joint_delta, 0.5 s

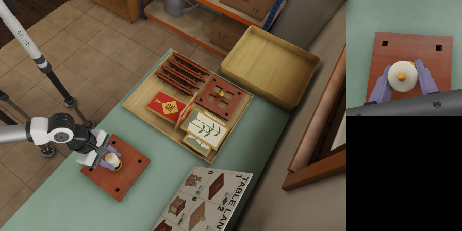R joints 40 101 -97 107 -101 55 39, 805 175 95, 42 28 -86, 56 -83 1, 37. Torso joints 641. Base. Camera 1081 175 875, -33 31 -89, 62 78 4

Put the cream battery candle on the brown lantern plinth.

R497479475499468484510464
